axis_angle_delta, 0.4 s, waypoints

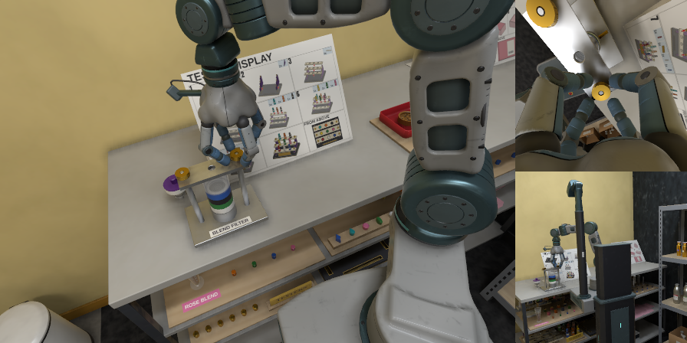R 420 198 182, 0 0 -100, 40 -92 0, 38, tips 0 -29 157, 29 0 157, 0 28 157, -28 0 157. Base. Camera -35 208 553, 72 -7 -69, -20 -97 -11

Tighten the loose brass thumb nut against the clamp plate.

position: 0.0 0.0 0.1; rotation: 0.00 0.00 1.00 6.6; gripper: 3.9; thumb: 0.0 0.0 -0.1; index: 0.0 0.0 0.1; middle: 0.0 0.0 0.0; ring: 0.0 0.0 0.0
base: 0.0 0.0 0.0
